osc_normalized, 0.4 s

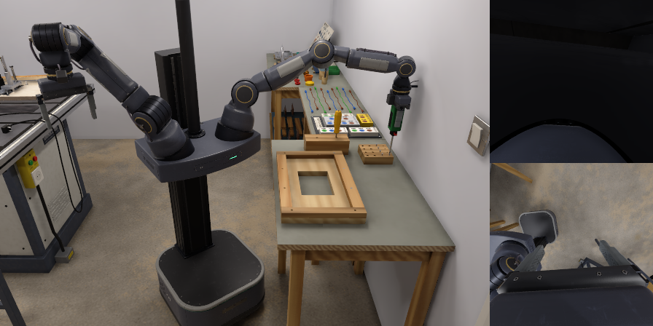R 206 -483 402, 0 0 -100, 0 -100 0, 110. L 464 657 192, 0 1 -100, 82 -57 0, 42. Base. Camera 1305 -619 810, -73 47 -49, 56 83 -2

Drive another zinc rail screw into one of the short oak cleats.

[-0.002, -0.002, -0.001, 0.000, 0.000, 0.000, -1.00, -0.007, -0.002, -0.019, 0.000, 0.000, 0.000, 0.42, 0.000, 0.000, 0.000]
